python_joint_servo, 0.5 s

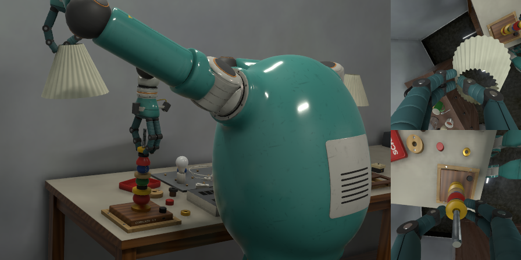R joints 103 11 -70 82 89 -93 -88, 371 149 218, 0 1 -100, -100 1 0, 29, tips 0 -24 145, 12 22 146, -12 23 147. L joints 133 96 -86 97 -74 115 -100, 391 423 502, 13 17 -98, -61 -76 -22, 0, tips 0 9 145, 12 -6 147, -12 -5 146. Torso joints 473. Base. Camera -885 1181 601, 70 -69 -19, -69 -72 7
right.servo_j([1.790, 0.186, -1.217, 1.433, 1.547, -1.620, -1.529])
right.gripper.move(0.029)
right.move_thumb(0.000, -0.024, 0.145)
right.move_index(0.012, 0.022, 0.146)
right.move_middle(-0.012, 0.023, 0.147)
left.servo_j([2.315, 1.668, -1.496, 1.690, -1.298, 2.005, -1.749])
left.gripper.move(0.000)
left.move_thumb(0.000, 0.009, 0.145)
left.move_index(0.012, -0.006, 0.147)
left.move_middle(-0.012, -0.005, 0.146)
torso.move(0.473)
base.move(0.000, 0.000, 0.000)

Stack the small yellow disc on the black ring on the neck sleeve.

right.servo_j([1.885, 0.207, -1.123, 1.404, 1.628, -1.718, -1.538])
right.gripper.move(0.015)
right.move_thumb(0.000, -0.016, 0.143)
right.move_index(0.012, 0.017, 0.145)
right.move_middle(-0.012, 0.015, 0.145)
left.move_thumb(0.000, 0.002, 0.142)
left.move_index(0.012, 0.000, 0.144)
left.move_middle(-0.012, 0.001, 0.144)
